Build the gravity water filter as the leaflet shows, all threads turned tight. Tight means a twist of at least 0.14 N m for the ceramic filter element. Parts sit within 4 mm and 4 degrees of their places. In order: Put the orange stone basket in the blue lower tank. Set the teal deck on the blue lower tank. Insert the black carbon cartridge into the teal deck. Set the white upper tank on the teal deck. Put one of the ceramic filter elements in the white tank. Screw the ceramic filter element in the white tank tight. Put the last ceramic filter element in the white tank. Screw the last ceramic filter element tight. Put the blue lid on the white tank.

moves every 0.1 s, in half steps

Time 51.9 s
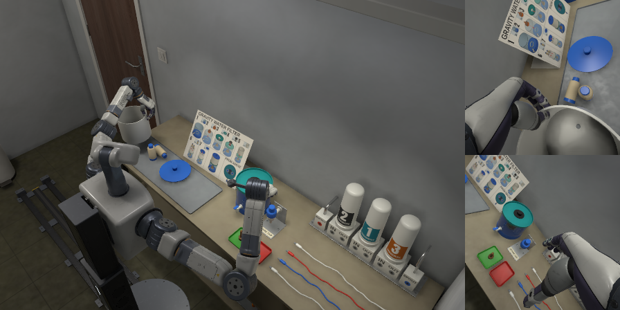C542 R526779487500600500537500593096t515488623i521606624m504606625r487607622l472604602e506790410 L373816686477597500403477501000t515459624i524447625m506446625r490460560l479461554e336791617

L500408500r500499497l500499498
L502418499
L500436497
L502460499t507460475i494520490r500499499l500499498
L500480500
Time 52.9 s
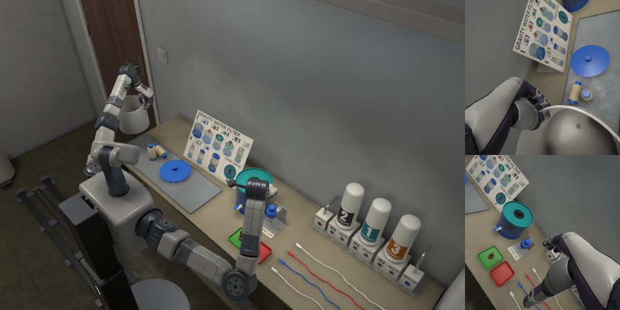C542 R526779487500600500537500593096t515488623i521606624m504606625r487607622l472604602e506790410 L373801686477597500403477501000t515459624i524447625m506446625r490458556l478458551e342780619

B500497498
B500487494
B500474487
B500460480
B501448473
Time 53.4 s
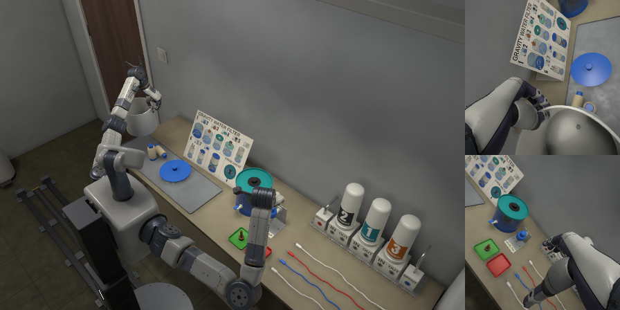C542 R534778474500600499540500591096t515488623i521606624m504606625r487607622l472604602e510790400 L390801678477597501403477505000t515459624i524447625m506446625r490458556l478458551e353780613

B502439469
B503435467
B505435466
B506438467
B507443470
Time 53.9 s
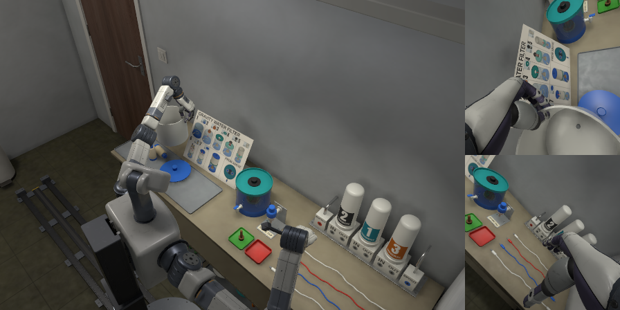C542 R557779433500600500551500586096t515488623i521606624m504606625r487607622l472604602e523790363 L438801653477597504404476516000t515459624i524447625m506446625r490458556l478458551e392780594

B507453476
B506464481
B504478488
hold
hold
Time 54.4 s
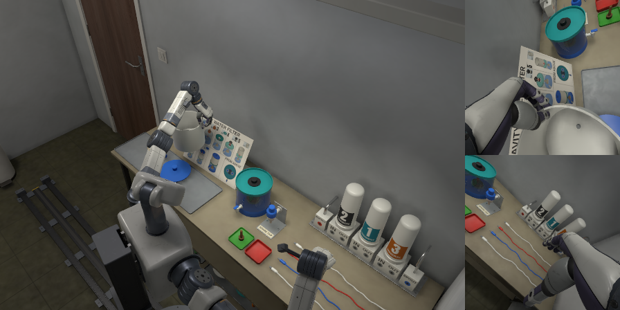C542 R566779416499600500555500584096t515488623i521606624m504606625r487607622l472604602e529790345 L457800642477597505405476521000t515459624i524447625m506446625r490458556l478458551e413780583

L495498504 B500500500
L500482500
L513462488
L537454469
L554464456501496502500
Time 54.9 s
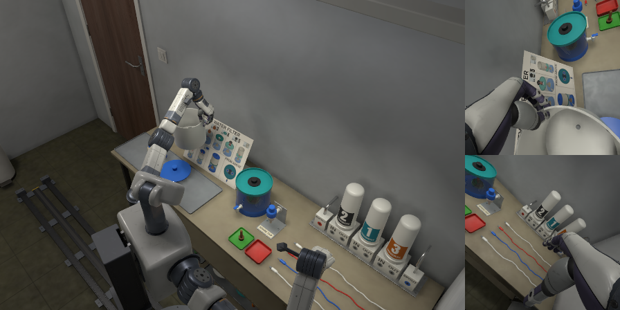C542 R566779416500600500555500583096t515488623i521606624m504606625r487607622l472604602e529790345 L461794639477597505405476521000t515459624i524447625m506446625r490458556l478458551e415778583

L572482446
L582494436500494503500
L588498431
L590498430500494503500
L588498431t508460476i494521489r500499499
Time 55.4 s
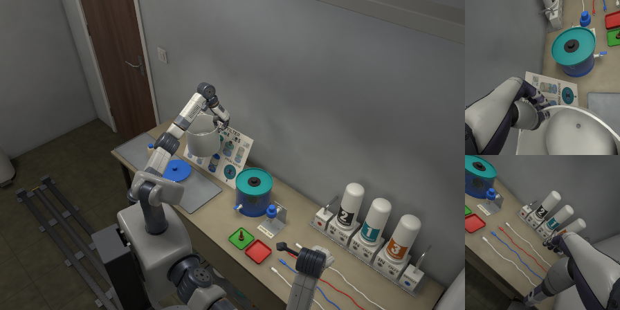C542 R565779416500600500555500583096t515488623i521606624m504606625r487607622l472604602e529790345 L482794623476597504404476516000t515459624i524447625m506446625r490458556l478458551e421784582

L585500434501494502500e536510491
L585500434
L585500434501496502500
L585498434498496501500
L585498434498494501500
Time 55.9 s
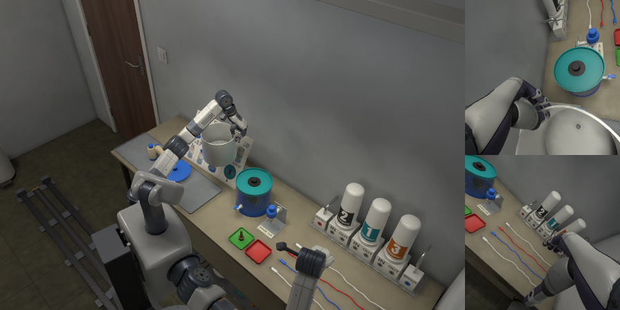C542 R565779416500600500555500583096t515488623i521606624m504606625r487607622l472604602e529790345 L504794606476597503404476512000t515459624i524447625m506446625r490457556l478458551e432786579

L587498432501494502500
L587498432501494502500
L584498432
L584498432501496502500
L585498434501496502500
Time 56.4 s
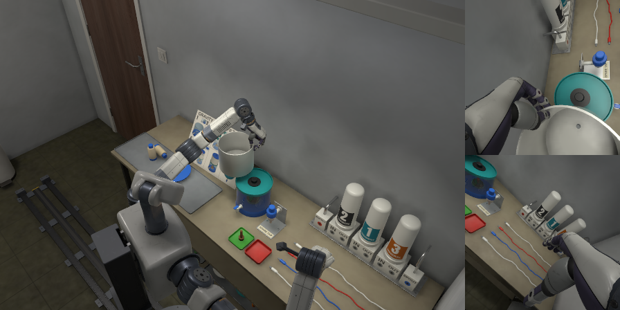C542 R565779416500600500555500583096t515488623i521606624m504606625r487607622l472604602e529790345 L526794589476597502403476508000t515459624i524447625m506446625r490457556l478458551e447785573

L584498435501494502500
L582500436
Re502500499 L575500441500496503500e554478459
L559498452
L540498466501496502500
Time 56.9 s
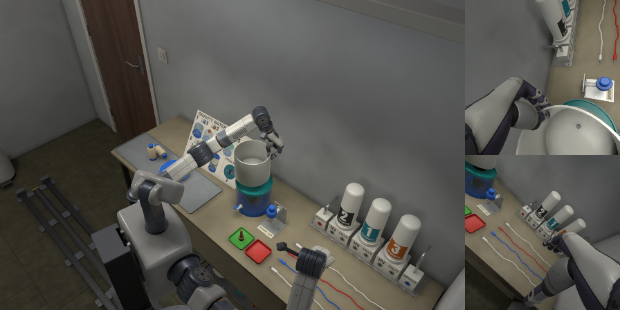C542 R565779416500600500555500583096t515488623i521606624m504606625r487607622l472604602e529790345 L544795575476597501403476505000t515459624i524447625m506446625r490457556l478458551e462780562

L520498483
hold
hold
hold
hold
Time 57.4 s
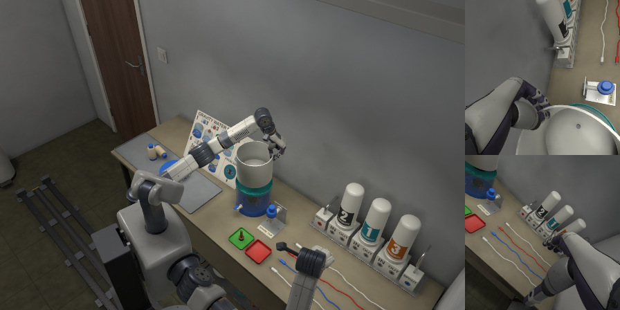C542 R565779416500600500555500583096t515488623i521606624m504606625r487607622l472604602e529790345 L546795574476597501403476504000t515459624i524447625m506446625r490457556l478458551e464780560

hold
hold
L499496498
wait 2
L500514497498498504500
L500530497498494504500
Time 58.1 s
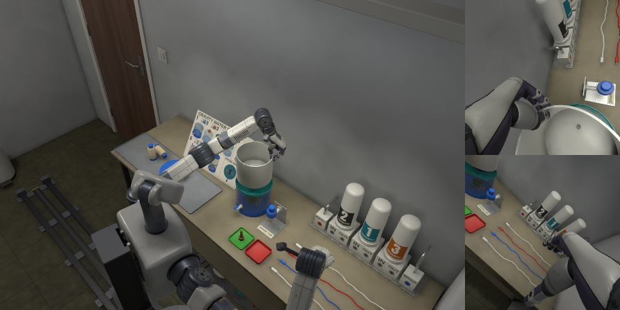C542 R565779416500600500555500583096t515488623i521606624m504606625r487607622l472604602e529790345 L546797573476597500403476503000t515459624i524447625m506446625r490457556l478458551e464780560

L502542499498494504500
L503538500498494504500
L502532499
L499522498
L499510498
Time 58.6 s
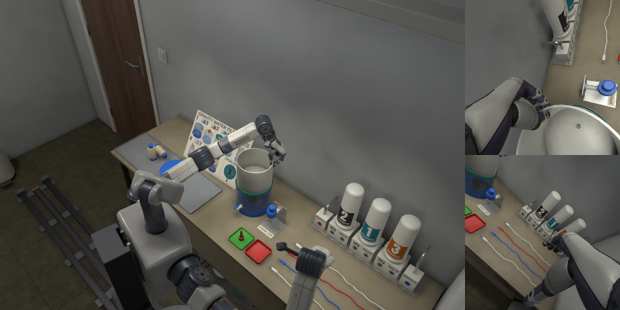C542 R565779416500600500555500583096t515488623i521606624m504606625r487607622l472604602e529790345 L546805573475597498403475500000t515459624i524447625m506446625r490457556l478458551e463787561

Li494522488
L499500498
hold
hold
L500502500500500500500t503478491i497512495m500511495
